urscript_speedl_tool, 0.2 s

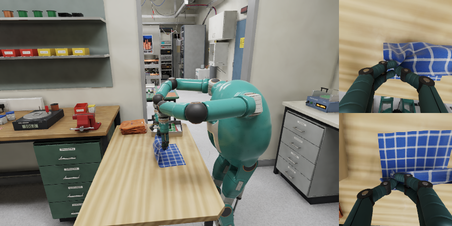R -77 543 1188, 0 100 0, 21 0 -98, 0, tips 0 -5 142, 12 6 144, -12 6 144. L -39 544 1025, 0 100 1, -20 -1 98, 0, tips 0 6 142, 12 -6 144, -12 -7 144. Base. Camera 668, -1 32 95, 100 2 0

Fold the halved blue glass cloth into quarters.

speedl(in_tool([0.086, 0.001, 0.061, 0.00, 0.00, 0.00]), a=5) # right
rq_move(255) # right
set_thumb([0.000, 0.000, 0.000]) # right
set_index([0.000, 0.000, 0.000]) # right
set_middle([0.000, 0.000, 0.000]) # right
speedl(in_tool([-0.085, -0.001, 0.058, 0.00, 0.00, 0.00]), a=5) # left
rq_move(255) # left
set_thumb([0.000, 0.000, 0.000]) # left
set_index([0.000, 0.000, 0.000]) # left
set_middle([0.000, 0.000, 0.000]) # left
set_base([0.000, 0.000, 0.00])
